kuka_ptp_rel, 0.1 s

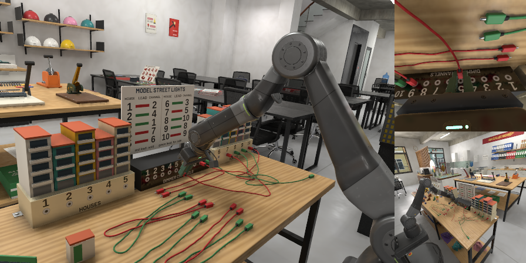R joints -7 46 79 -8 24 13, 723 -1 51, 51 0 -86, 0 100 0, 12. Torso joints 323. Base. Camera 50 663 466, 66 -71 -26, -71 -70 8

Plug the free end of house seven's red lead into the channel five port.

PTP_REL {A1 0.00, A2 0.05, A3 -0.12, A4 0.02, A5 0.07, A6 -0.03}
GRIP(0.0)
